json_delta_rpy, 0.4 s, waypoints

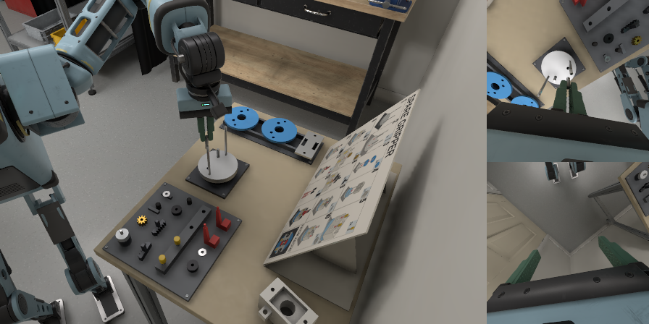R 428 -54 1186, 0 0 -100, 0 100 0, 110. L 236 532 1001, 0 -1 -100, -31 -95 1, 7. Base. Camera 784 299 1554, -58 35 -74, 50 87 3

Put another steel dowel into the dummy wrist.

{"right": {"position": {"x": 0.9, "y": -0.3, "z": 0.0}}, "left": {"position": {"x": 1.3, "y": -1.2, "z": -60.5}, "rotation": {"roll": 0.4, "pitch": 0.1, "yaw": -0.1}, "grip": 0.00}, "base": {"forward": 0.0, "left": 0.1, "turn_left": 0.0}}
